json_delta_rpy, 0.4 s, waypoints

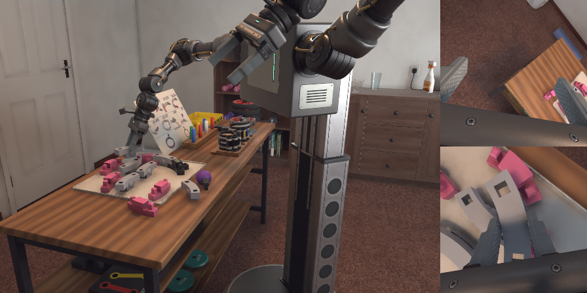R 515 -480 107, 44 7 -90, 15 -99 0, 33. L 420 376 521, 73 -16 -66, -3 -98 21, 110. Base. Camera 698 1063 597, -35 -88 -31, -93 37 0

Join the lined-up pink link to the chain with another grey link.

{"right": {"position": {"x": 4.8, "y": -35.3, "z": -20.3}, "rotation": {"roll": -0.1, "pitch": -0.1, "yaw": -0.1}, "grip": 0.00}, "left": {"position": {"x": 0.0, "y": -0.1, "z": 0.1}}, "base": {"forward": 0.2, "left": 0.0, "turn_left": 0.0}}
